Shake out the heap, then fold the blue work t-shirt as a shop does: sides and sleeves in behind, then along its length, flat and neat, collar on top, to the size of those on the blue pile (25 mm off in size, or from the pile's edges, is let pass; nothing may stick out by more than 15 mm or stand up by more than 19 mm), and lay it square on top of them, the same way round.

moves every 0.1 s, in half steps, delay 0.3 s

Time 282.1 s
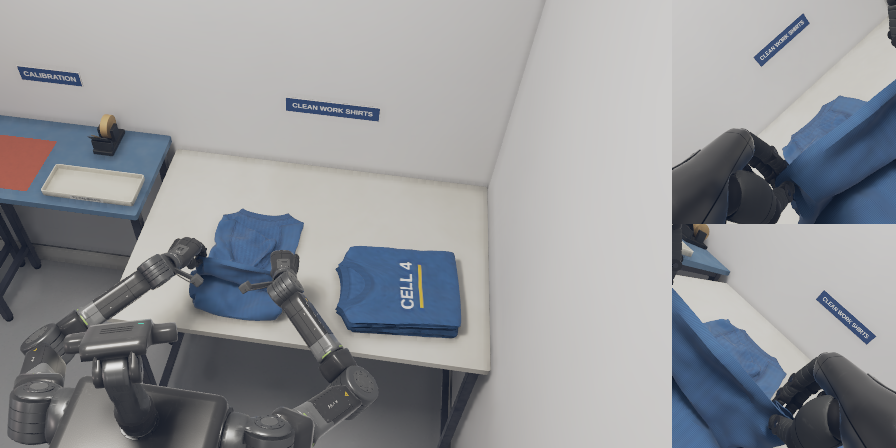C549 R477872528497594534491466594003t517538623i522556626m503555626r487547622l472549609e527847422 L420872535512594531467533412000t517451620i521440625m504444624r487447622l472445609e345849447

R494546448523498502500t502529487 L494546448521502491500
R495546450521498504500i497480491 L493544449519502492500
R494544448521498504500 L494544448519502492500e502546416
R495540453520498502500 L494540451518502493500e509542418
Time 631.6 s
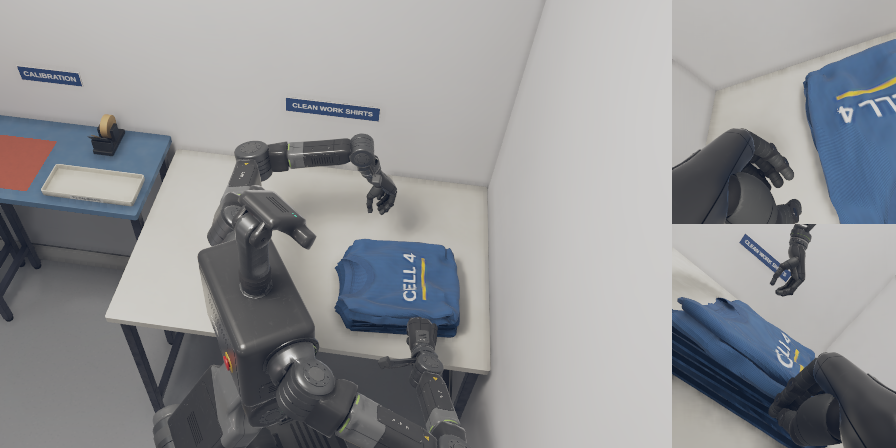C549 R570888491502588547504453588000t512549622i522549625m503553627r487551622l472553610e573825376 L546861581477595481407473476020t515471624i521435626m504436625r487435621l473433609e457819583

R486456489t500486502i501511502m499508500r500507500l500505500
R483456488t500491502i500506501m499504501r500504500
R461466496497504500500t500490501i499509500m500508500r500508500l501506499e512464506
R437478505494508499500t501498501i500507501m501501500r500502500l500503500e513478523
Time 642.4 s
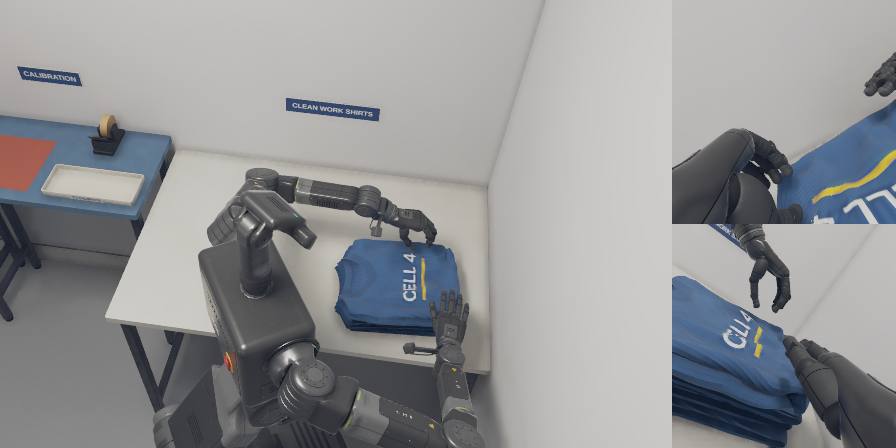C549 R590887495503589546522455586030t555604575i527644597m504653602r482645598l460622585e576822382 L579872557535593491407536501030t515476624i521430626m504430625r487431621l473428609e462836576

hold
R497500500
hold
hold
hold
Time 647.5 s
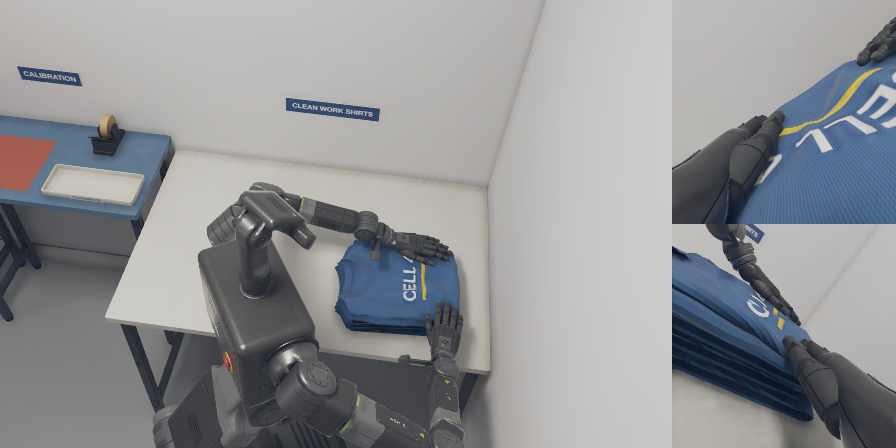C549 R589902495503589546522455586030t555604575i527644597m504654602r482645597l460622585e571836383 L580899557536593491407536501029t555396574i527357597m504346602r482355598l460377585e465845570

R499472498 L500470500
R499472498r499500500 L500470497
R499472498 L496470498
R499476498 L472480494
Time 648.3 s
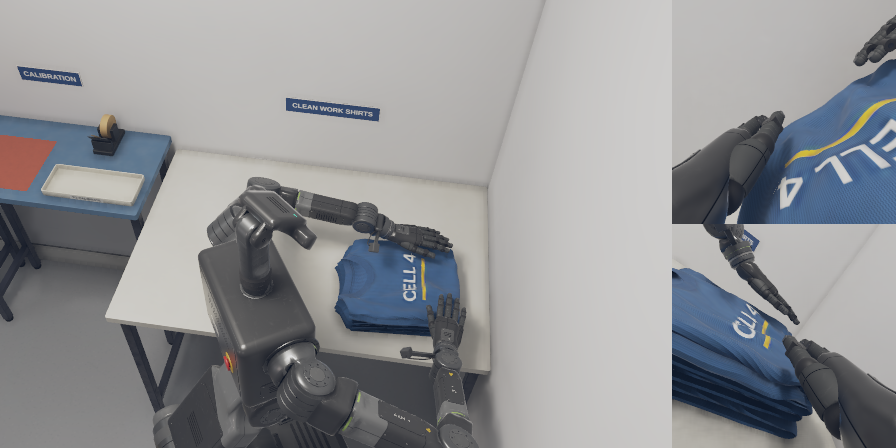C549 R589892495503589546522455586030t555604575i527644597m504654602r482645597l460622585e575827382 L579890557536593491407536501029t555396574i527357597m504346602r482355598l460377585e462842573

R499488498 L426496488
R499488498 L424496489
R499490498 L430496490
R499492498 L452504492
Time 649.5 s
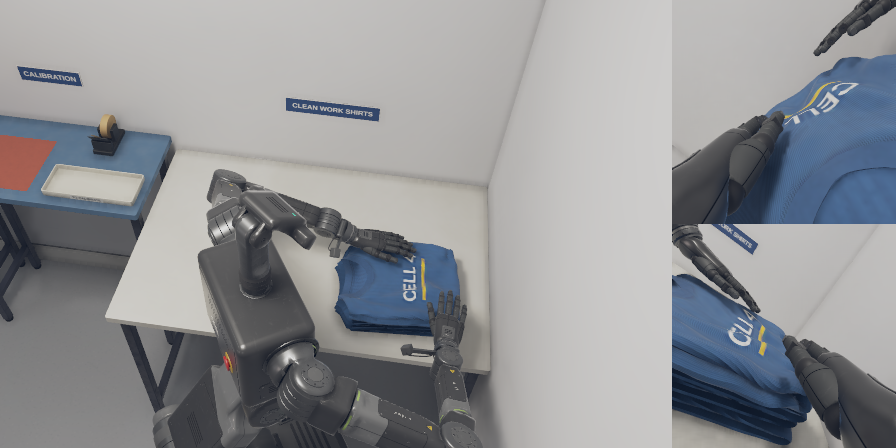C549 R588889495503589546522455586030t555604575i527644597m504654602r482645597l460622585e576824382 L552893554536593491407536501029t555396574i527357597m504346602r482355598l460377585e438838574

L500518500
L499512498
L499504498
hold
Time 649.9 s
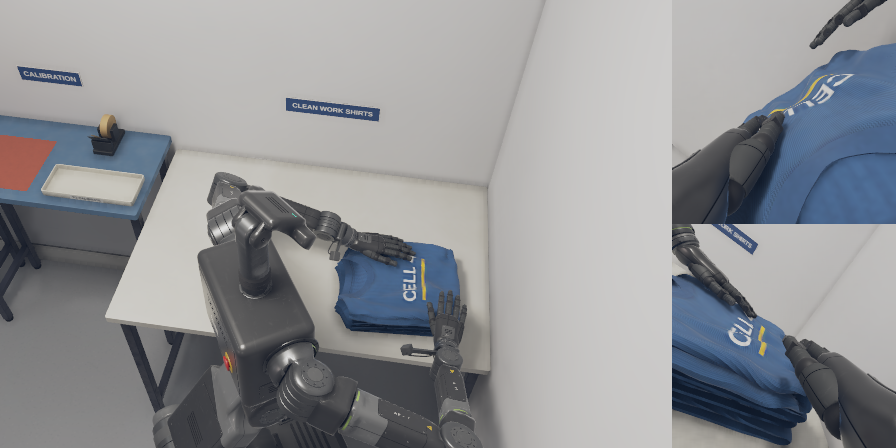C549 R588889495503589546522455586030t555604575i527644597m504654602r482645597l460622585e576824382 L552897554536593491407536501029t555396574i527357597m504346602r482355598l460377585e438840573

hold
L502486499
L499476498
L500466500
L499468498
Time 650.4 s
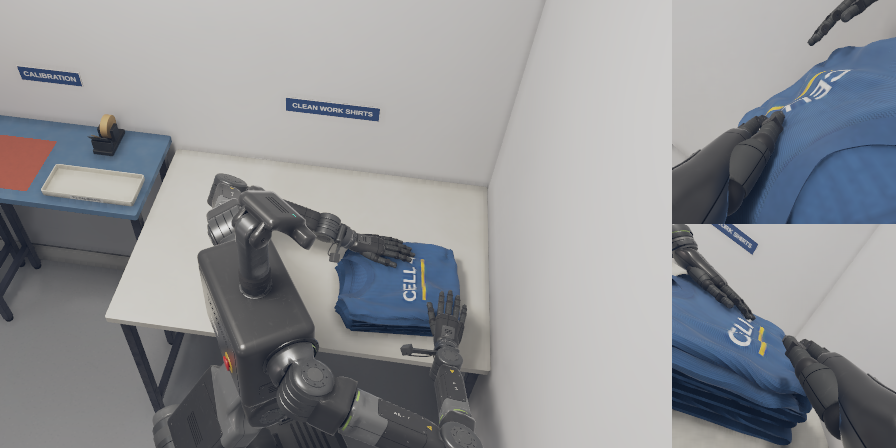C549 R588889495503589546522455586030t555604575i527644597m504654602r482645597l460622585e576824382 L552898554536593491407536501029t555396574i527357597m504346602r482355598l460377585e438840573

L500466497
L499466498
L499452498
L500436500
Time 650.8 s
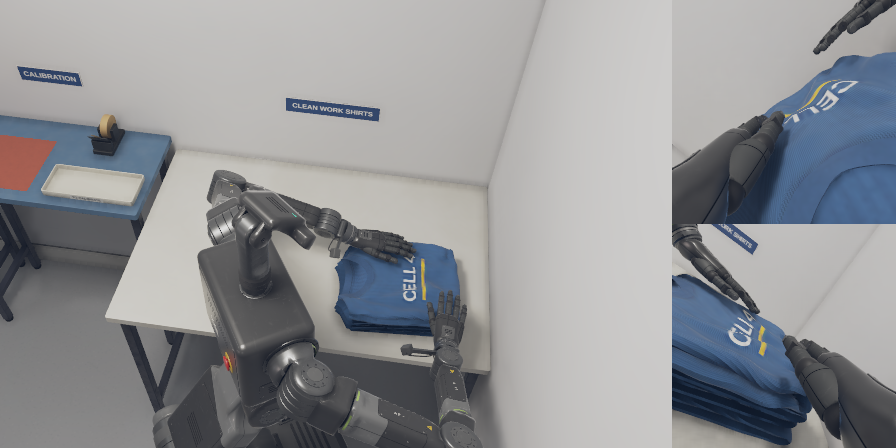C549 R588889495503589546522455586030t555604575i527644597m504654602r482645597l460622585e576824382 L552893554536593491407536501029t555396574i527357597m504346602r482355598l460377585e438838574

L500426497
L499428498
L499454498
L499478498
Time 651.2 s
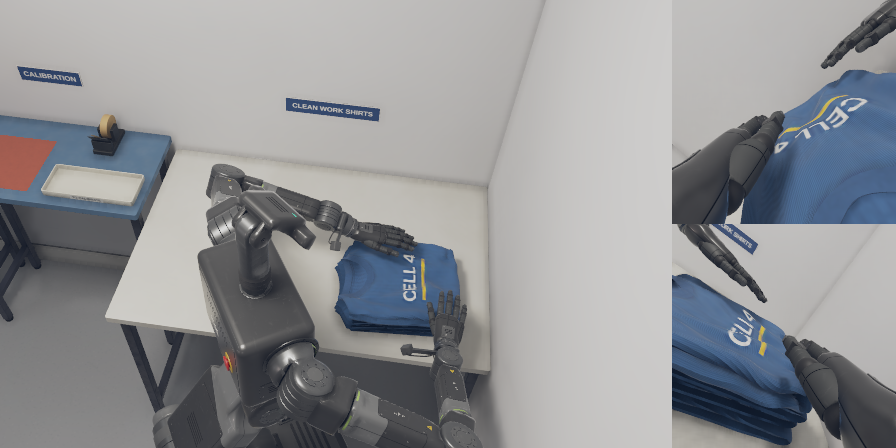C549 R588889495503589546522455586030t555604575i527644597m504654602r482645597l460622585e576824382 L552885554536593491407536501029t555396574i527357597m504346602r482355598l460377585e437834576

hold
hold
hold
hold
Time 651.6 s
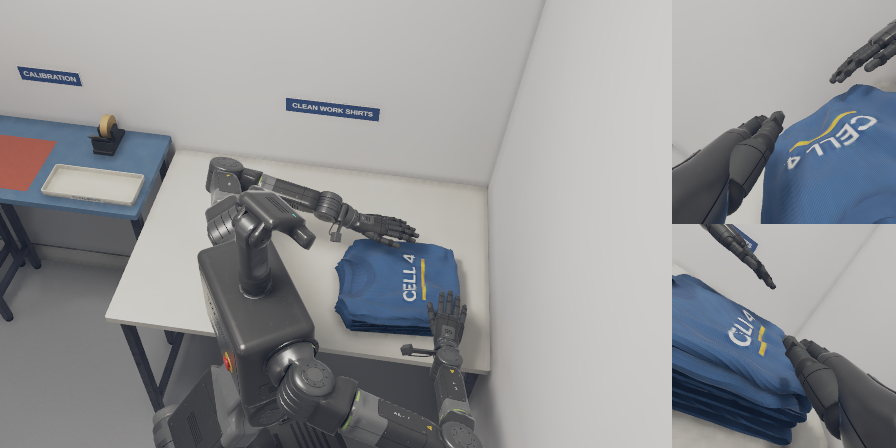C549 R588889495503589546522455586030t555604575i527644597m504654602r482645597l460622585e576824382 L552876554536593491407536501029t555396574i527357597m504346602r482355598l460377585e437829578

hold
L500500500
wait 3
R474500477498496501500
R449502459496492501500
R432502445494488502500
R430502446496488501500e494474461
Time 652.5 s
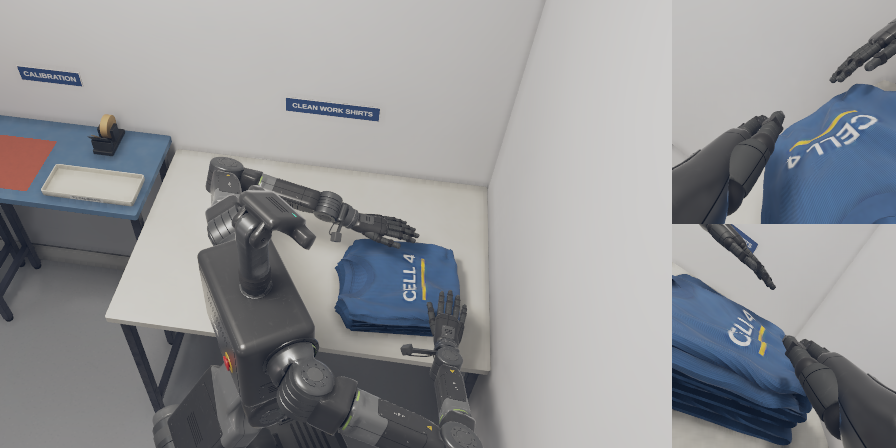C549 R588889495503589546522455586030t555604575i527644597m504654602r482645597l460622585e576824382 L552876555536593491407536501029t555396574i527357597m504346602r482355598l460377585e437829578

R430504446494488502500e493478462
R432504447493488501500e491480464
R434504448493488501500e489484465
R434502448493488501500
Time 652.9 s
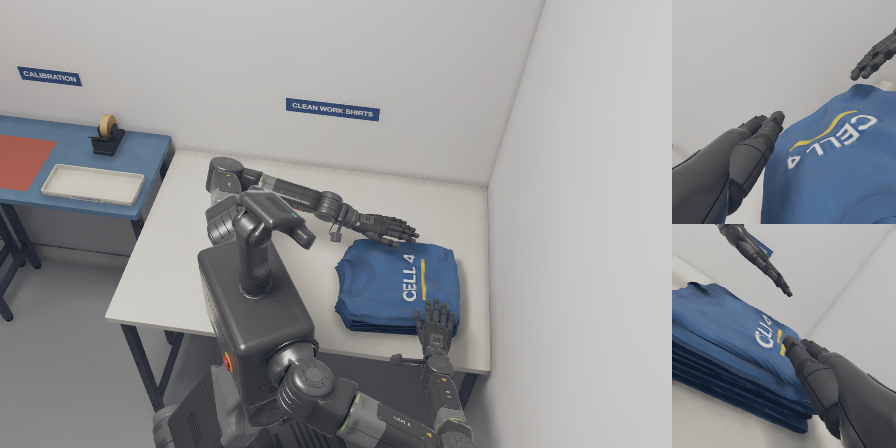C549 R578889487500590543517457589030t555604575i527644597m504654602r482645597l460622585e574821375 L552876554536593491407536501029t555396574i527357597m504346602r482355598l460377585e437829578

R432504447494488502500
R434506450494488502500
R452514467
R473522486
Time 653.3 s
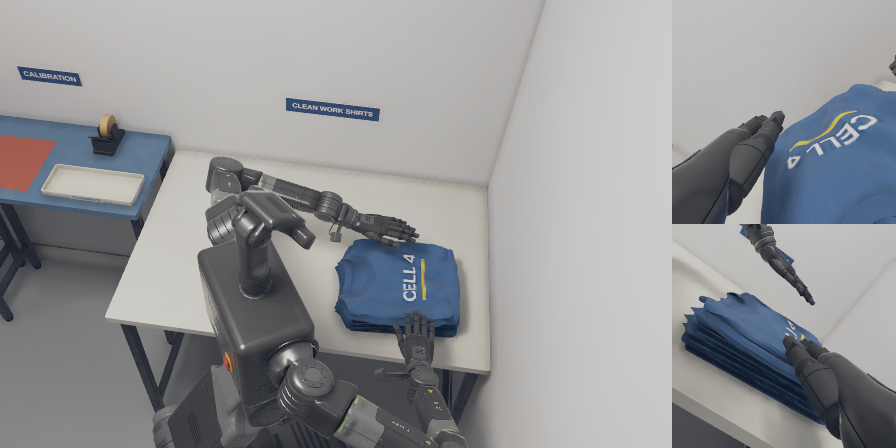C549 R566890478497592540511461591030t555604575i527644597m504654602r482645597l460622585e572817368 L552876554536593491407536501029t555396574i527357597m504346602r482355598l460377585e437829578

R489526499
R491526502
R491528502
R490526500
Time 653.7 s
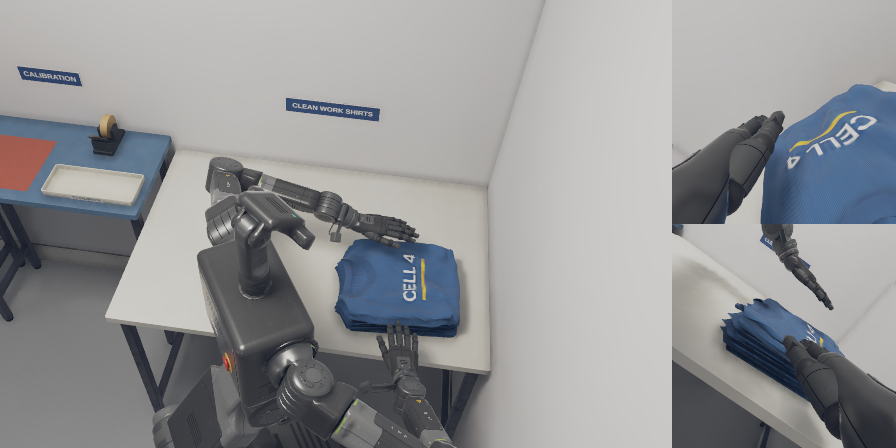C549 R555893470494593537506464593030t555604575i527644597m504654602r482645597l460622585e570818364 L552876554536593491407536501029t555396574i527357597m504346602r482355598l460377585e437829578

R490528500
R493524501
R494518499
R497506500
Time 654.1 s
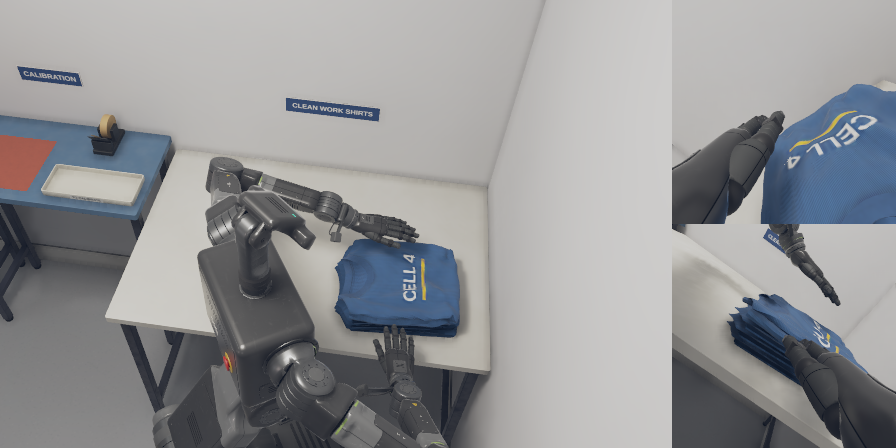C549 R553898470493593536506464593030t555604575i527644597m504654602r482645597l460622585e569823364 L552876554536593491407536501029t555396574i527357597m504346602r482355598l460377585e437829578

hold
hold
hold
hold
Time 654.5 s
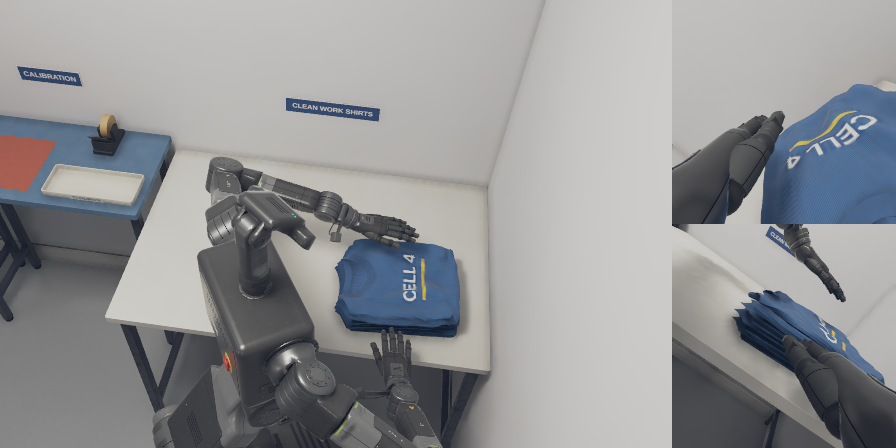C549 R552902470493593536506464593030t555604575i527644597m504654602r482645597l460622585e568827364 L552876554536593491407536501029t555396574i527357597m504346602r482355598l460377585e437829578

hold
hold
R501498502
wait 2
R500500497
hold
R500500503
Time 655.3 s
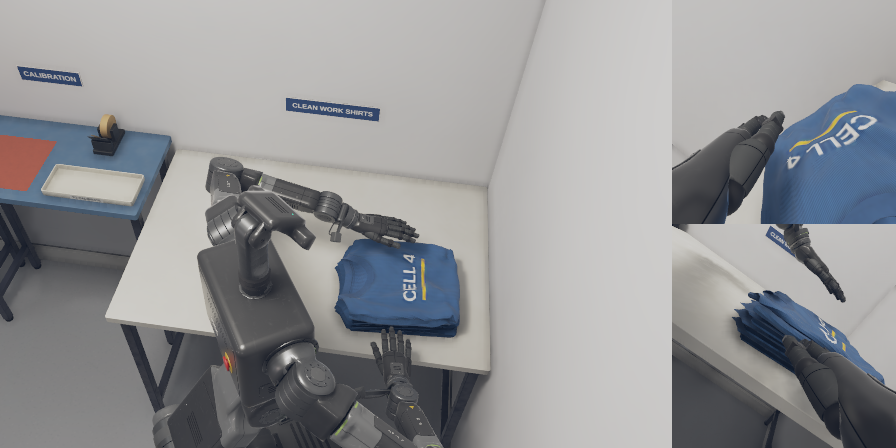C549 R552902471493593536506464593030t555604575i527644597m504654602r482645597l460622585e568827365 L552876554536593491407536501029t555396574i527357597m504346602r482355598l460377585e437829578

R500500510
R500502513
R502502512
R499502511
R500500513
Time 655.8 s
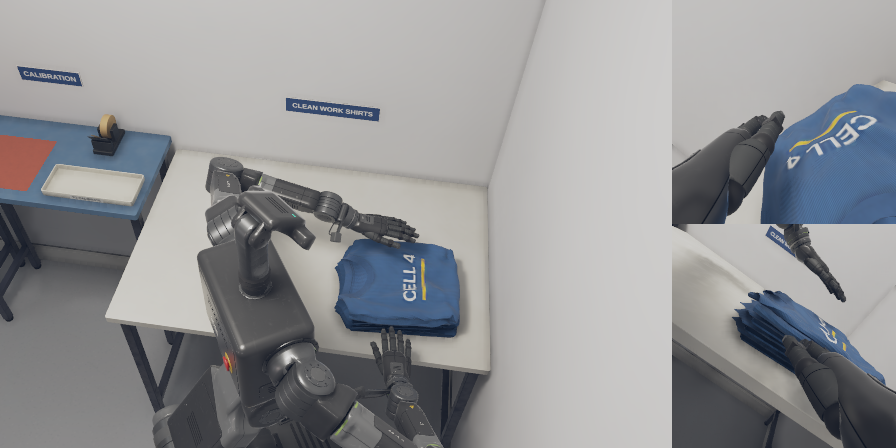C549 R552902471493593537506464593030t555604575i527644597m504654602r482645597l460622585e568827365 L552876554536593491407536501029t555396574i527357597m504346602r482355598l460377585e437829578

R500498513
R500498513
R499498511
R500498513
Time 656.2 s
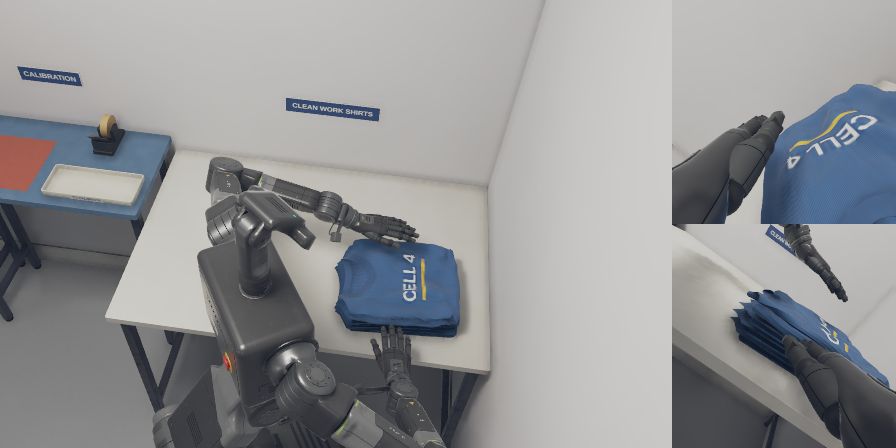C549 R552903474493593536506464593030t555604575i527644597m504654602r482645597l460622585e569828368 L552876554536593491407536501029t555396574i527357597m504346602r482355598l460377585e437829578

R502498512499500498500
R502498512
R500498513
R499500511
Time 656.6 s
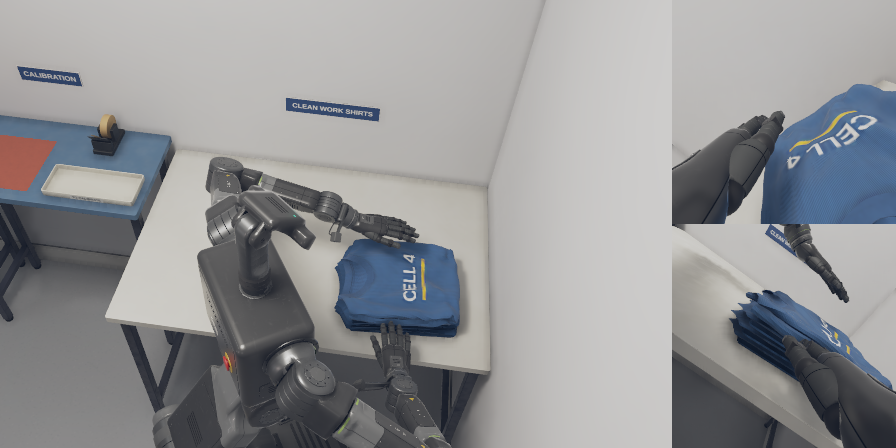C549 R552902476493593536506464593030t555604575i527644597m504654602r482645597l460622585e570828370 L552876554536593491407536501029t555396574i527357597m504346602r482355598l460377585e437829578

R499500511
R500498513
R500498513e508496519
R502498512
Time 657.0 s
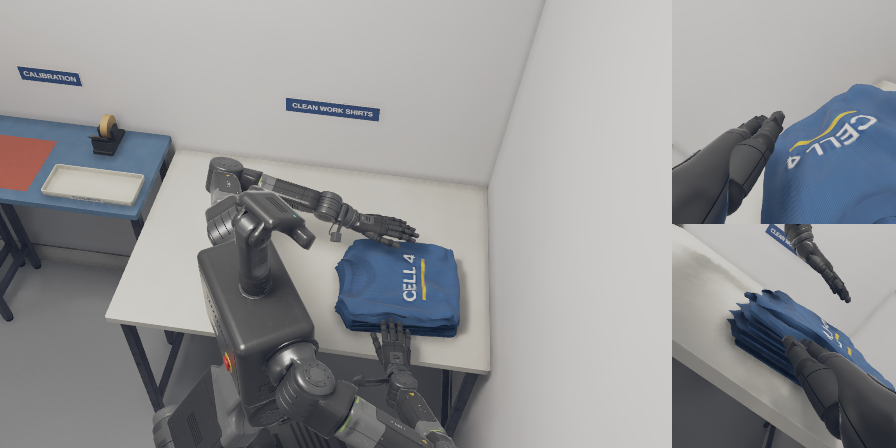C549 R552902479494593536506464593030t555604575i527644597m504654602r482645597l460622585e571828373 L552876554536593491407536501029t555396574i527357597m504346602r482355598l460377585e437829578

R501500507
hold
hold
hold
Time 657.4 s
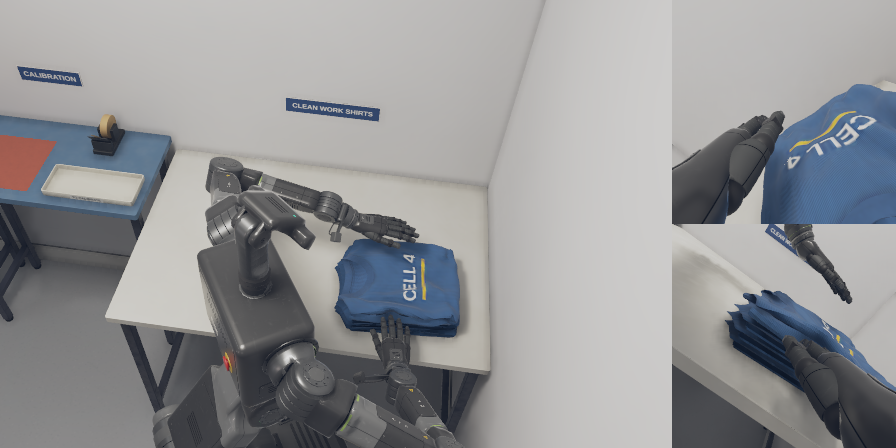C549 R552902481494593536506464593030t555604575i527644597m504654602r482645597l460622585e573827376 L552876554536593491407536501029t555396574i527357597m504346602r482355598l460377585e437829578

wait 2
R499498493
R500496487
R500496484
R500496484
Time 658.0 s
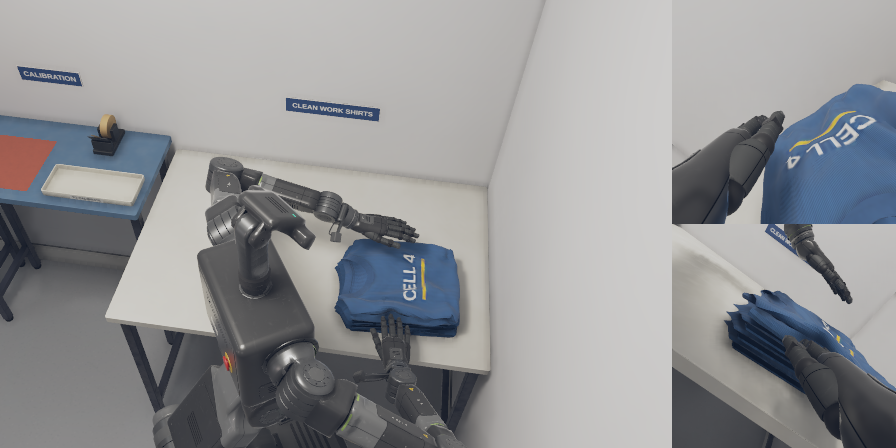C549 R552903482494593536506464593030t555604575i527644597m504654602r482645597l460622585e573828377 L552876554536593491407536501029t555396574i527357597m504346602r482355598l460377585e437829578

R500496484501500502500
R499496483
R499496480
R500496477
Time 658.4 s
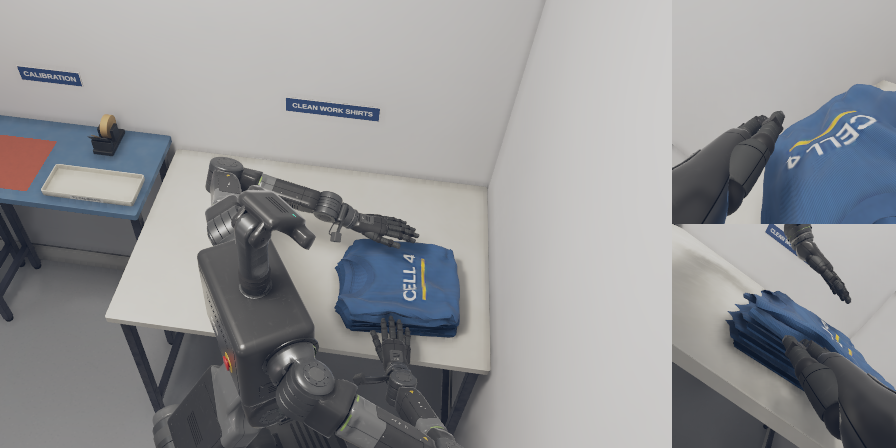C549 R552902480494593536506464593030t555604575i527644597m504654602r482645597l460622585e572827374 L552876554536593491407536501029t555396574i527357597m504346602r482355598l460377585e437829578

R500498474
R500498474
R501498473
R501498476
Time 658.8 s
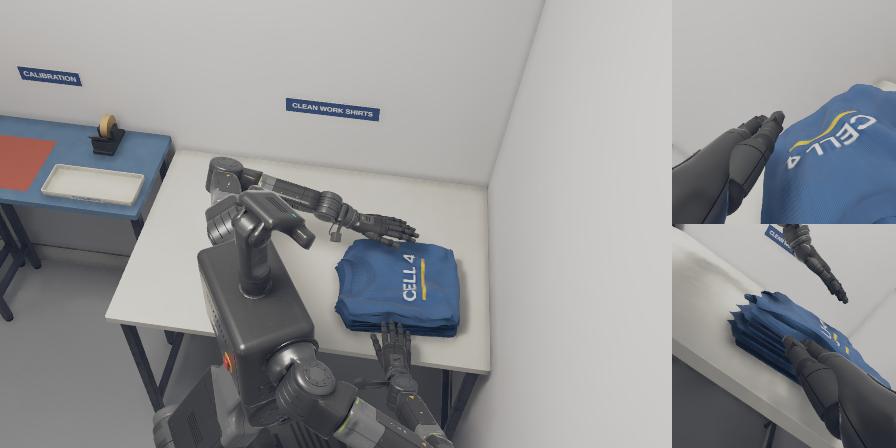C549 R552902476493593536506464593030t555604575i527644597m504654602r482645597l460622585e571827370 L552876554536593491407536501029t555396574i527357597m504346602r482355598l460377585e437829578

R500498484
R499500493
hold
hold
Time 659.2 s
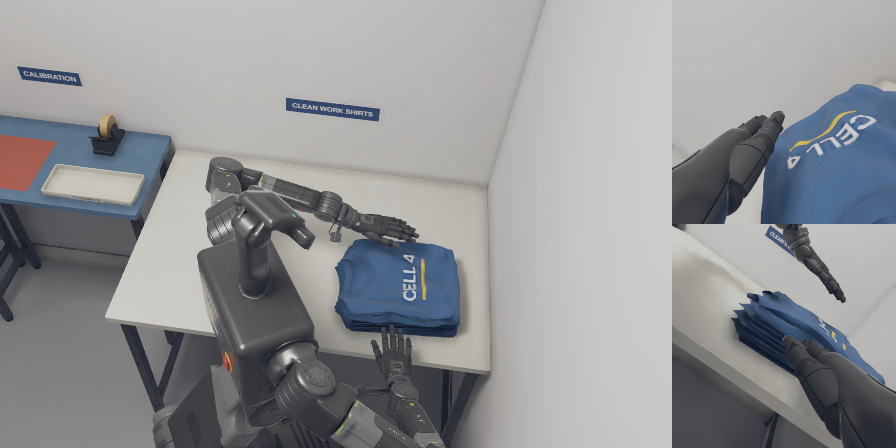C549 R552901471493593536506464593030t555604575i527644597m504654602r482645597l460622585e568826366 L552876554536593491407536501029t555396574i527357597m504346602r482355598l460377585e437829578

hold
R503480503503500500500
R506462508507500499500
R507448512510500500500
R507452515510500500500
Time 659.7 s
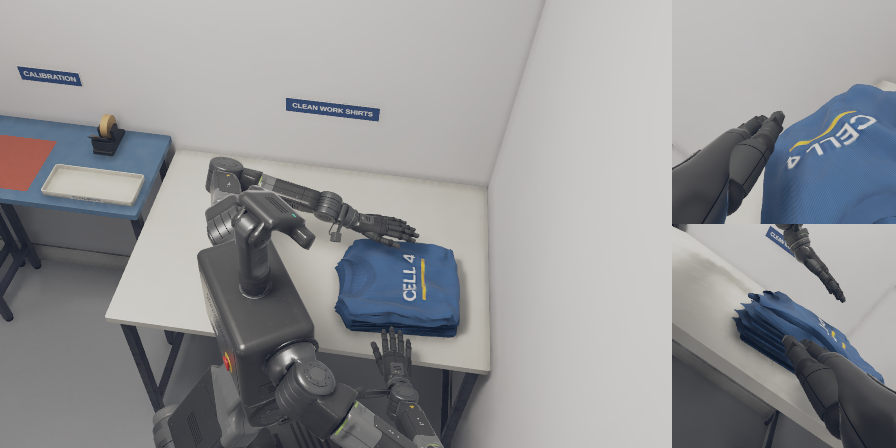C549 R552902471493593536506464593030t555604575i527644597m504654602r482645597l460622585e568826365 L552876554536593491407536501029t555396574i527357597m504346602r482355598l460377585e437829578

R505468529510500500500
R508486545507500499500
R507498556507500499500
R509498559507500499500
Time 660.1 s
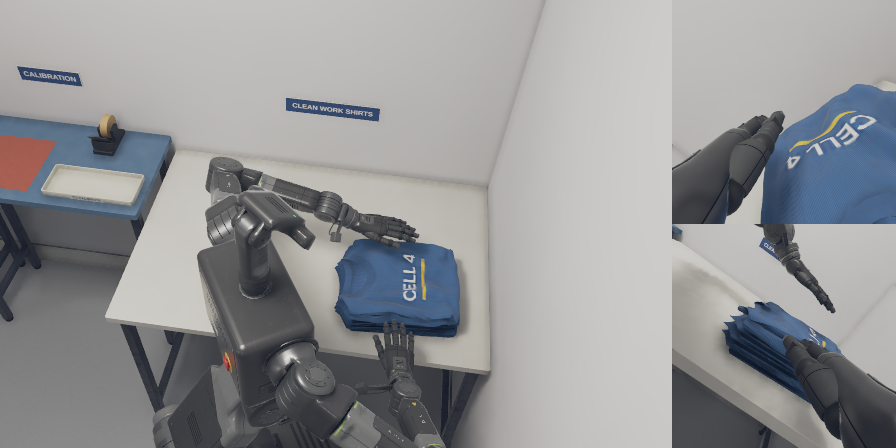C549 R553895472493591540506460591030t555604575i527644597m504654602r482645597l460622585e568824363 L552876554536593491407536501029t555396574i527357597m504346602r482355598l460377585e437829578

R505500557507500499500
R506498555507500499500
R503504536
R501510514
